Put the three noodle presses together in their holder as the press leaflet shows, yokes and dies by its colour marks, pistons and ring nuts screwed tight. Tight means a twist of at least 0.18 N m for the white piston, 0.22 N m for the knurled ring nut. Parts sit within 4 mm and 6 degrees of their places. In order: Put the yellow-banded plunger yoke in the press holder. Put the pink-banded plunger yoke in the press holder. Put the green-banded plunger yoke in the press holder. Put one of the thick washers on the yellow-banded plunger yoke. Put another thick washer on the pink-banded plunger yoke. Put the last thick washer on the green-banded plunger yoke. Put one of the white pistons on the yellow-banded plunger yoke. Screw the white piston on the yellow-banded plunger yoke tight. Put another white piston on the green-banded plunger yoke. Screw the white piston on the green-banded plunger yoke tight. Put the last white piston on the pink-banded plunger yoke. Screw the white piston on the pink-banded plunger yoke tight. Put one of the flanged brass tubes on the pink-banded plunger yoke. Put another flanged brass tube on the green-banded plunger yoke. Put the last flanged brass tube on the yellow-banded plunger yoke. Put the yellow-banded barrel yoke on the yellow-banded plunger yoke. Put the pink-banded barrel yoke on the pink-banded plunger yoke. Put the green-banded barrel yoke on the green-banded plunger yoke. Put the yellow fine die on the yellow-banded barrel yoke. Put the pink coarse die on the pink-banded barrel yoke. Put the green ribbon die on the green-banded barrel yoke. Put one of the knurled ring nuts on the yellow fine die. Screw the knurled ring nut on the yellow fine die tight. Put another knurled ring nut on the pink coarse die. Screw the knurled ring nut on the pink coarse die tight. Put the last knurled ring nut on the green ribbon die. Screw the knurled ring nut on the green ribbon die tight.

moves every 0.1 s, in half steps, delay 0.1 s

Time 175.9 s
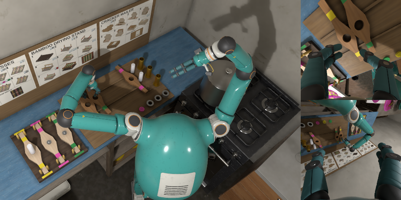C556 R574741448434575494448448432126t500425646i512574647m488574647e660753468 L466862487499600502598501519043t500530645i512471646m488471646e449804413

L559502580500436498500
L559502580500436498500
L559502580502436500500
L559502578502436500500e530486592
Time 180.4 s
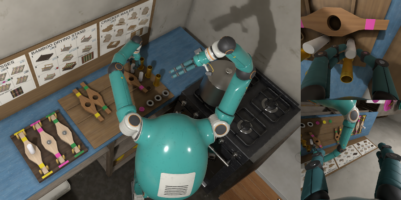C556 R574741448434575494448448432126t500425646i512574647m488574647e660753468 L527878565500600500427500568021t500520645i512482646m488483647e501812495

L500474500m500510497
L500446498t500489496
L507426480t500488496i500508497m500511496
L515416461i500509497
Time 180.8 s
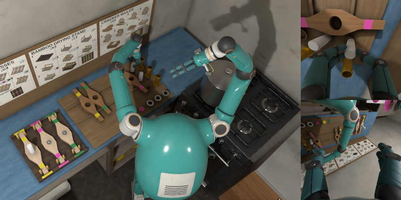C556 R574741448434575494448448432126t500425646i512574647m488574647e660753468 L526872565500600500427500568019t500519645i512482646m488483647e501809495

L517416449e474438470
L520422441498500500500t500486495i500510497m500513496
L522450443t500484494i500511496m500514495
L517476453
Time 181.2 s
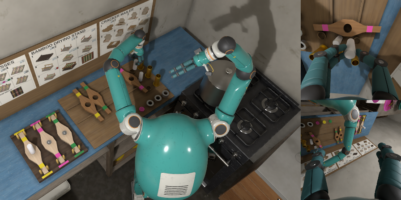C556 R574741448434574494448448432126t500425646i512574647m488574647e660753468 L530854554500600501427500568019t500518645i512482646m488483646e495796489

L510492473i500512496
hold
hold
hold
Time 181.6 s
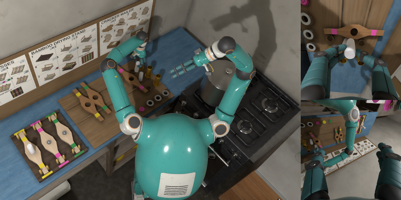C556 R574741448434574494448448432126t500425646i512574647m488574647e660753468 L533851548500600500427500568018t500518645i512483646m488483647e492793486

B500500501
B500500510
B500500526
B500500543
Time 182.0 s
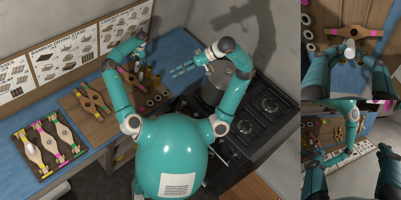C556 R574741448434574494449448431126t500425646i512574647m488574647e660753469 L531851547500600500426500567018t500518645i512483646m488483647e491794485

B500500555
B500500560
B500500557
B500500549
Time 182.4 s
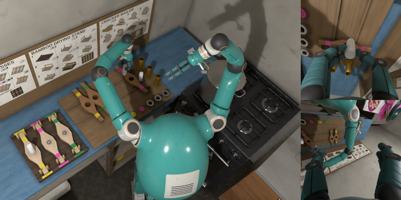C556 R567741445435575483460448424126t500425646i512574647m488574647e649753479 L510851537500600500416500555018t500518645i512483646m488483647e480794469

B500500533
B500500514
hold
hold
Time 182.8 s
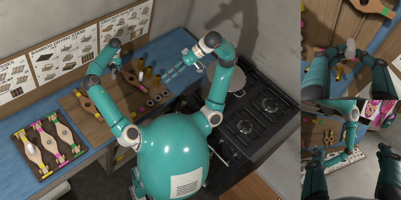C556 R563741443438575477468449420126t500425646i512574647m488574647e640753486 L496851528500600500411500546018t500518645i512483646m488483647e473794457

hold
hold
L488500481500488500500
L474500459500476500500
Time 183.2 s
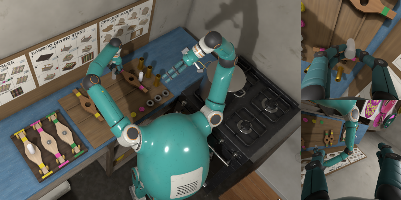C556 R563741443437575477468448421126t500425646i512574647m488574647e640753485 L496851528500600500411500546018t500518645i512483646m488483647e473794457

L460502439500468500500
L451502428500460500500
L449502423500456500500
L448502420498454499500
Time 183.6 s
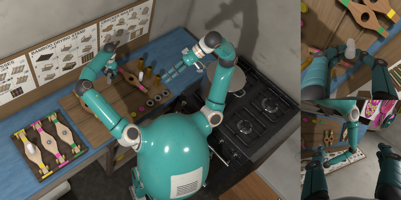C556 R563741443437574477468448421126t500425646i512574647m488574647e640753485 L488851516500600500403500523018t500518645i512483646m488483647e464792445

L448502420498454499500
L447502422498456499500
L449502423500456500500
L448502420500454500500
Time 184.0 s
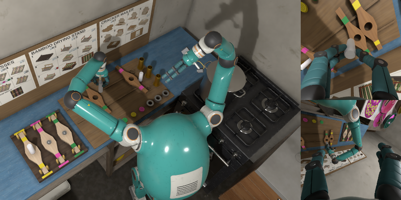C556 R563741443437574477468448421126t500425646i512574647m488574647e640753486 L476852498500600500401500489018t500518645i512483646m488483647e455793427

L447500422498456499500
L447502422497456501500
L449502423497456501500
L448502420498454499500
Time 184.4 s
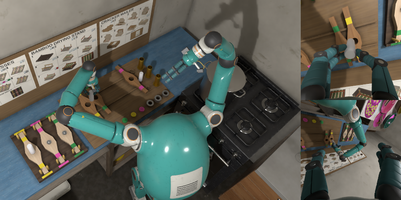C556 R563741443437574477468448421126t500425646i512574647m488574647e640753486 L465853481500600500410500455018t500518645i512483646m488483647e450796408

L448502420500454500500
L449502423499456502500
L449502423498456499500
L449502423498456499500
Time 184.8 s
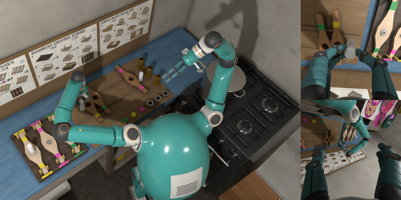C556 R563741443437574477468448421126t500425646i512574647m488574647e640753485 L453853463500600500431500427018t500518645i512483646m488483647e449802389

L447502422499454502500e514532431
L447502422499454502500e516534436
L448502425500456500500t500485494m500515494e519530441
L453504428500460500500e521522446
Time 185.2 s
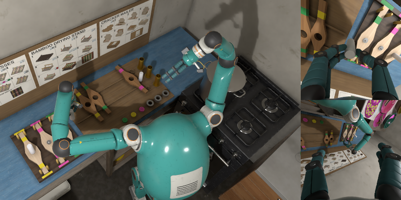C556 R563741443437574477468448421126t500425646i512574647m488574647e640753485 L441854445500600500461500408018t500518645i512483646m488483647e452808373

L464512445500470500500e516520461
L476520466497480501500
L490514486
hold
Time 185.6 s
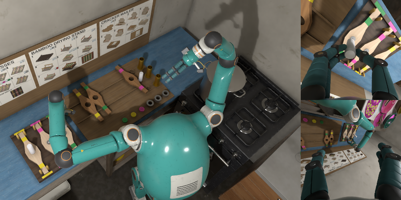C556 R563741442437575477468448420126t500425646i512574647m488574647e641753486 L433856433500600500484500401018t500518645i512483646m488483646e455813364

L500500500
L500500500500500500500
L500504500
L499518497502500501500
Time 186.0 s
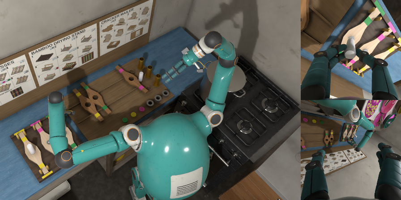C556 R563741443437574477468448421126t500425646i512574647m488574647e641753486 L433857433500600500485500401018t500518645i512483646m488483646e456813364

L498534493504500501500
L500540489505500504500
L499536491
L499528496502500501500
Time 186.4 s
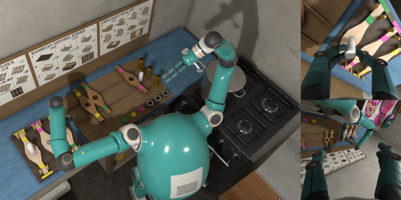C556 R563741443437575477468448420126t500425646i512574647m488574647e641753486 L432864431498600502485502401018t500518645i512483646m488483646e457814361

L501522498
L500518500
L500514500e501508498
L500508500
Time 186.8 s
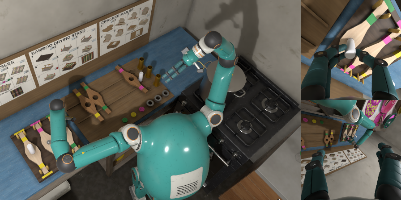C556 R563741443437574477468448420126t500425646i512574647m488574647e641753486 L432869431498600503485502401018t500518645i512483646m488483646e458814359

hold
hold
hold
L500504500500534500500
L500504500500572500500e501504498
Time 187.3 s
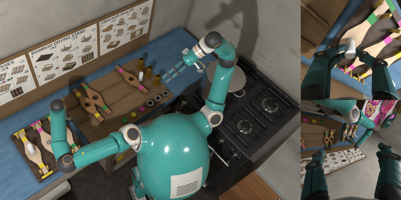C556 R563741443437574477468448420126t500425646i512574647m488574647e640753485 L432869431498600503484503401018t500518645i512483646m488484646e458815359

L500504500500596500500
L500504500500610500500e499502502
L500504500500618500500e496508505
L503504499499620497500
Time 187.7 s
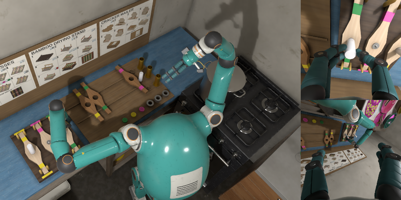C556 R563741443437574477468448420126t500425646i512574647m488574647e640754485 L432869431499600504427502432018t500518645i512483646m488484646e458815360

L503504499499620497500e496500505
L503504499498618499500
L503504499500620500500e496506505
L503504497501620498500
